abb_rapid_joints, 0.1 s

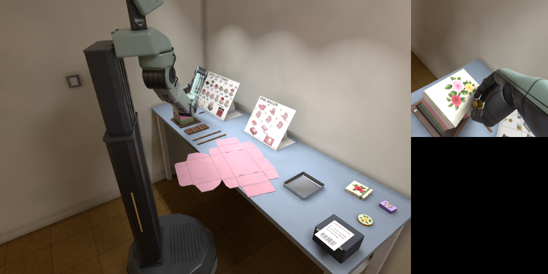R joints -67 42 74 30 -94 -51, 236 661 147, 1 0 -100, -58 81 -1, 27, tips 19 33 149, 31 79 150, 9 79 150, -13 49 80. Torso joints 628. Base. Camera 137 -1033 824, 10 86 -50, 99 -15 -5
MoveAbsJ [-67.1,41.6,74.2,30.4,-93.9,-50.5], vmax, fine, tool0;
g_MoveTo 26.9;
Set_thumb [19.3,32.9,148.7];
Set_index [30.6,78.7,150.3];
Set_middle [8.5,79.0,149.6];
Set_ring [-13.3,48.6,79.6];
Set_torso [627.5];
Set_base [0.0,0.0,0.0];

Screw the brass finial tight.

MoveAbsJ [-66.1,47.5,62.5,36.5,-98.3,-67.9], vmax, fine, tool0;
g_MoveTo 27.0;
Set_thumb [19.5,33.1,148.8];
Set_index [30.6,78.6,150.4];
Set_ring [-13.3,48.6,79.7];
Set_base [0.1,0.0,0.0];
